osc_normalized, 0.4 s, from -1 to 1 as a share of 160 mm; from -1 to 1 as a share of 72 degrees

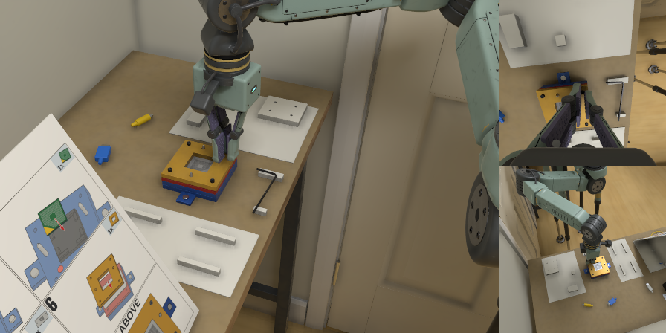R 586 -227 45, 0 0 -100, -94 34 0, 5. Base. Camera 494 461 594, 6 -76 -64, -99 -10 3

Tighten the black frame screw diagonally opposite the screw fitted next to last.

[0.017, -0.026, 0.000, -0.003, -0.004, -0.678, 1.00, 0.000, 0.000, 0.000]
